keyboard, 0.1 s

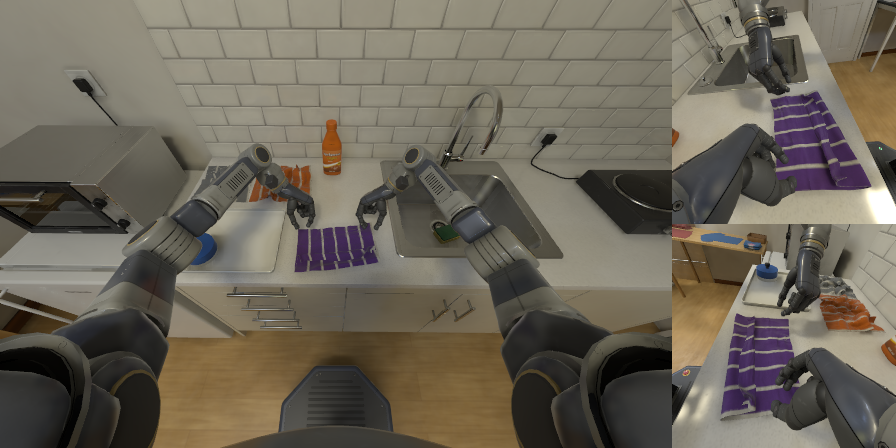R 110 564 440, -1 90 -43, -93 15 33, 20, tips 15 29 124, 24 64 125, 6 64 125, -10 40 66, -22 39 59. L -106 562 442, 0 90 -44, -93 -16 -32, 10, tips 15 -29 124, 15 -65 125, 7 -44 75, -10 -41 66, -22 -39 59. Base. Head 0 52. Camera 1540, 0 79 62, 100 0 0

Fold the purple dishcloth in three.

R> z14 thumb -1 -12 1 index -2 13 1 middle -1 -12 -12
